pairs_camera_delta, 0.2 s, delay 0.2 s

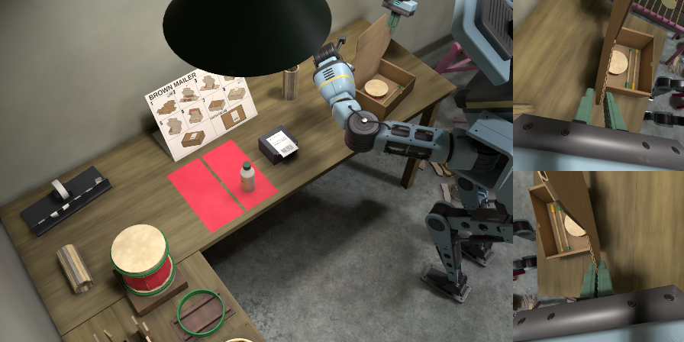R 502 -529 2038, -18 78 60, -75 -51 43, 2. L 310 -341 1925, 42 12 90, 75 51 -42, 19. Base. Camera 1531, -3 -59 -81

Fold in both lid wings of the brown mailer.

R: position x=+0 y=+0 z=+0 grip=-2 | L: position x=+0 y=+0 z=+0 grip=-6 | base forward=+0 left=+0 turn_left=+0.0
